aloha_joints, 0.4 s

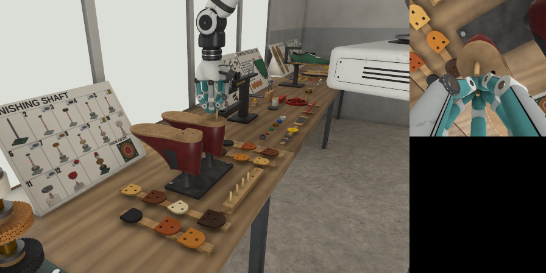R joints -20 39 107 -2 34 -4, 542 174 209, 0 -2 -100, 90 44 0, 5, tips 0 -10 147, 10 -3 147, 6 9 148, -6 10 148, -10 -3 148. Torso joints 836. Camera -109 771 464, 70 -61 -37, -66 -75 -1
[-0.351, 0.676, 1.869, -0.027, 0.597, -0.077, 0.03, 0.000, -0.010, 0.147, 0.010, -0.003, 0.147, 0.006, 0.009, 0.148, -0.006, 0.010, 0.148, -0.010, -0.003, 0.148, 0.836]

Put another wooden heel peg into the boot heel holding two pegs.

[-0.352, 0.641, 1.878, -0.026, 0.622, -0.078, 0.14, 0.000, -0.020, 0.147, 0.018, -0.006, 0.147, 0.012, 0.016, 0.147, -0.011, 0.017, 0.147, -0.019, -0.006, 0.147, 0.836]
